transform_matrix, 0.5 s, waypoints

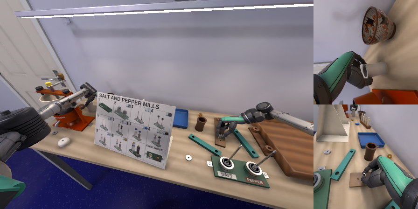R 540 -231 31, -40 24 -88, 55 84 -2, 0, tips 14 36 124, 18 56 126, 6 44 67, -9 40 59, -21 40 54. L 609 644 72, -18 62 -77, -96 -27 1, 27, tips 15 -17 124, 15 -74 125, 6 -44 64, -10 -41 57, -21 -41 52. Base. Camera 122 20 510, 78 19 -60, 22 -98 -2
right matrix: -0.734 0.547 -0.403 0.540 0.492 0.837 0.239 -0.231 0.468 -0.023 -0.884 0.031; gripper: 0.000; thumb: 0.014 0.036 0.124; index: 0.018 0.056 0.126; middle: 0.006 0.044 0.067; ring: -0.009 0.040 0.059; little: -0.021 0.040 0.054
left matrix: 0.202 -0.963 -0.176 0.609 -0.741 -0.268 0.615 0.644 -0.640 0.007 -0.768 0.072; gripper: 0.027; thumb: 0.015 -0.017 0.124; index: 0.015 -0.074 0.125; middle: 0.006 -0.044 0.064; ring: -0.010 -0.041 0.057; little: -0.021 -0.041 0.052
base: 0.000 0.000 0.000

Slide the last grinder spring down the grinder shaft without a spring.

right matrix: -0.733 0.550 -0.401 0.497 0.489 0.835 0.251 -0.229 0.473 -0.012 -0.881 0.102; thumb: 0.018 0.051 0.119; index: 0.019 0.040 0.120; middle: 0.006 0.044 0.063; ring: -0.010 0.041 0.056; little: -0.021 0.041 0.051
left matrix: 0.207 -0.963 -0.169 0.607 -0.740 -0.268 0.617 0.588 -0.640 -0.003 -0.769 0.148; gripper: 0.013; thumb: 0.016 -0.034 0.121; index: 0.017 -0.060 0.122; middle: 0.006 -0.045 0.063; ring: -0.010 -0.044 0.056; little: -0.021 -0.041 0.051
